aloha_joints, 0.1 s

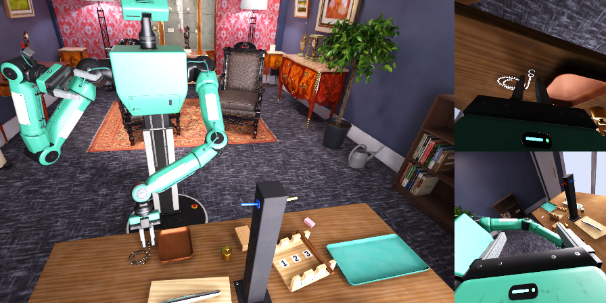R joints 26 34 26 140 -69 89 11, 374 -229 580, 30 93 -22, 89 -35 -29, 110. L joints 53 1 -92 67 -151 69 82, 612 -91 20, 44 2 -90, -4 100 0, 23. Torso joints 778. Camera 1297 -10 835, -81 27 -51, 29 96 5
[0.930, 0.019, -1.605, 1.177, -2.635, 1.207, 1.438, 0.21, 0.450, 0.599, 0.450, 2.448, -1.201, 1.547, 0.199, 1.00, 0.778]

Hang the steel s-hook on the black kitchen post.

[0.926, 0.016, -1.607, 1.169, -2.637, 1.201, 1.439, 0.21, 0.450, 0.599, 0.450, 2.448, -1.201, 1.547, 0.199, 1.00, 0.778]
